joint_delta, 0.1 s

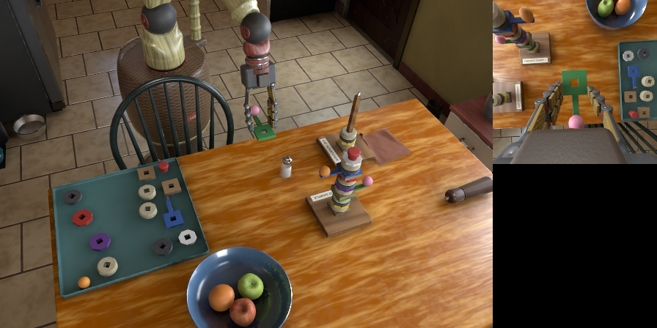R joints 1 7 25 89 -8 43 24, 664 -32 281, 26 -10 -96, -33 -94 1, 55. Torso joints 166. Base. Camera 1381 -678 1130, -53 43 -73, 63 78 1

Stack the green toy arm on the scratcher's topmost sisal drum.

R449509490481491527553491
